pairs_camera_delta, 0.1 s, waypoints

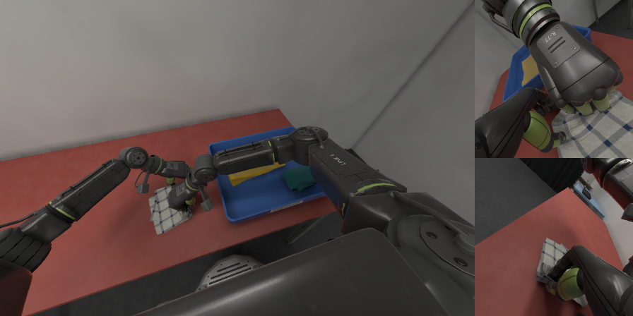R -186 186 594, 0 62 79, -95 24 -19, 1, tips 13 32 124, 19 48 125, 5 48 126, -13 47 122, -28 49 109. L -214 110 655, -2 63 78, -95 23 -20, 47, tips 15 -15 124, 21 -77 126, 4 -77 125, -13 -78 122, -28 -78 110. Base. Camera 607, 0 -62 -78

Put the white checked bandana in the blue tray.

R: position x=+0 y=+0 z=+0 grip=-1 thumb thumb_x=+3 thumb_y=+20 thumb_z=-7 index index_x=+1 index_y=-10 index_z=-5 middle middle_x=+0 middle_y=-7 middle_z=-3 ring ring_x=+0 ring_y=+1 ring_z=+0 little little_x=+0 little_y=+0 little_z=+0 | L: position x=+5 y=-1 z=+1 grip=+4 thumb thumb_x=+0 thumb_y=+2 thumb_z=+0 index index_x=+0 index_y=-2 index_z=-1 middle middle_x=+0 middle_y=-1 middle_z=+0 ring ring_x=+0 ring_y=-1 ring_z=+0 little little_x=+1 little_y=-3 little_z=+0 | base forward=-1 left=+0 turn_left=+0.0
